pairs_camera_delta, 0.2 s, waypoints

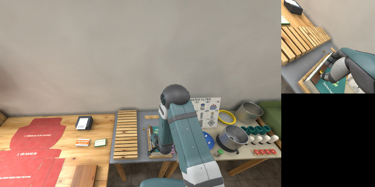R 92 365 893, 0 72 70, -21 -68 70, 29, tips 15 25 124, 21 69 125, 4 69 125. Base. Camera 1028, 0 -72 -70

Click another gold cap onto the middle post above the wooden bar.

position x=-3 y=-29 z=+27 rotation rx=-0.7 ry=+0.5 rz=+0.5 grip=-1 thumb thumb_x=+0 thumb_y=+0 thumb_z=+0 index index_x=+0 index_y=+0 index_z=+0 middle middle_x=+0 middle_y=+0 middle_z=+0 | base forward=+0 left=+0 turn_left=+0.0
